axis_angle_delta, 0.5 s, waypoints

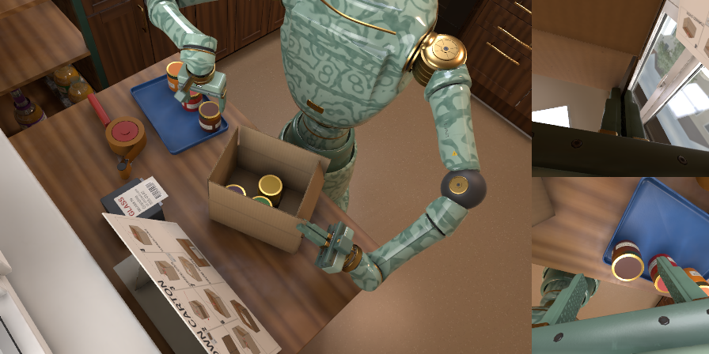R 412 -212 170, -11 -5 -99, 36 -93 1, 88. L 551 204 183, 21 -88 43, 97 23 0, 2. Base. Camera 966 305 1054, -46 -24 -86, -59 80 9

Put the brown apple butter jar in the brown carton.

right position: -4.2 -4.0 -3.6; rotation: -0.34 0.93 0.13 8.5
left position: 0.0 0.0 0.0; rotation: -0.68 -0.15 -0.71 0.2; gripper: 0.0
base: 0.0 0.0 0.0
